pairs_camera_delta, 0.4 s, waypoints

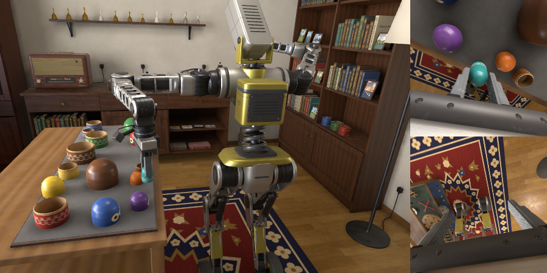R 255 -297 1509, -3 93 36, 98 -4 19, 110. L -190 107 892, -3 93 36, -43 -34 84, 35. Camera 519, 3 -93 -36

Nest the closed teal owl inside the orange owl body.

R: position x=+0 y=+0 z=+0 | L: position x=-22 y=-49 z=+46 rotation rx=-0.1 ry=+0.6 rz=+0.6 grip=-7
